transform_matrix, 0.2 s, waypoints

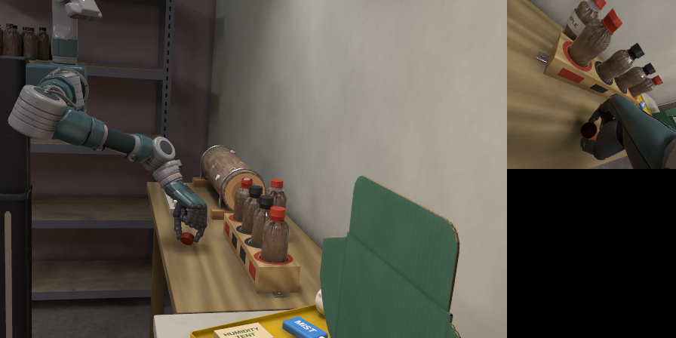R 389 -437 31, -8 -15 -99, 88 -48 0, 17, tips 15 25 125, 15 69 126, 6 44 67, -10 41 59, -21 41 53. Base. Camera 201 -1799 489, 24 95 -20, 97 -23 7
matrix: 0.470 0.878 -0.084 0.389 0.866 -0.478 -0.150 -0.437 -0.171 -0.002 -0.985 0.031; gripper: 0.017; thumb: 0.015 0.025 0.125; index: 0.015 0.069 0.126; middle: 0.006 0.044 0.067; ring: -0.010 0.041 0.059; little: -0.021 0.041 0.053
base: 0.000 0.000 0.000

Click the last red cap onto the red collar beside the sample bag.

matrix: 0.449 0.878 -0.164 0.388 0.829 -0.478 -0.290 -0.437 -0.333 -0.006 -0.943 0.029; gripper: 0.002; thumb: 0.015 0.032 0.123; index: 0.016 0.061 0.124; ring: -0.010 0.042 0.059
base: 0.000 0.000 0.001
